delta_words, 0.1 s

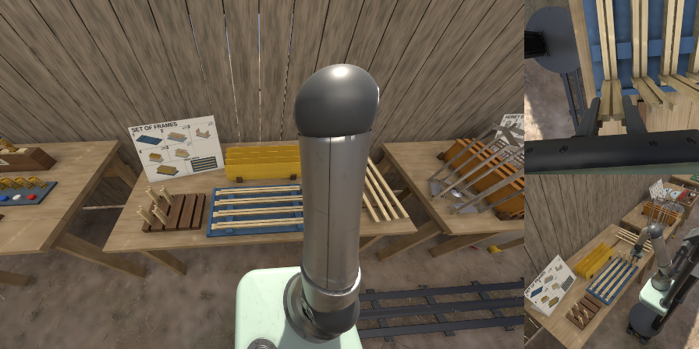R 232 640 356, 0 100 0, -7 0 100, 28. Base. Camera 761, 0 77 64, 100 0 0

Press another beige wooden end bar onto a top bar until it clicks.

R down 6 tipaway 0 close 27 B500500500
